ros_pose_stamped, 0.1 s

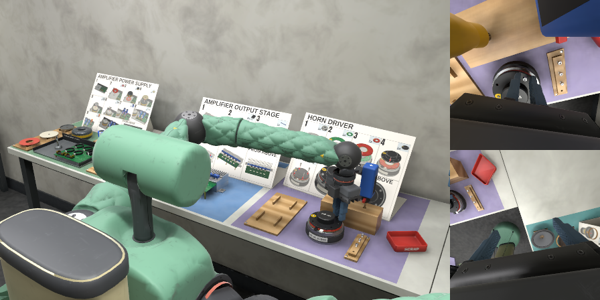R 644 -512 336, 0 0 -100, 0 -100 0, 110. L 768 -151 70, 0 0 -100, -48 -88 0, 19. Camera -435 -538 828, 75 52 -40, 57 -82 0
right_pose: {position: {x: 0.6443, y: -0.5124, z: 0.3358}, orientation: {x: -1.000, y: 0.000, z: 0.001, w: 0.001}}
right_gripper: {position: 0.1100}
left_pose: {position: {x: 0.7676, y: -0.1508, z: 0.0700}, orientation: {x: 0.970, y: -0.245, z: 0.000, w: 0.000}}
left_gripper: {position: 0.0189}

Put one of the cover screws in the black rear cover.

right_pose: {position: {x: 0.6441, y: -0.5126, z: 0.3357}, orientation: {x: -1.000, y: 0.000, z: 0.001, w: 0.001}}
left_pose: {position: {x: 0.7676, y: -0.1507, z: 0.0715}, orientation: {x: 0.970, y: -0.245, z: 0.000, w: 0.000}}
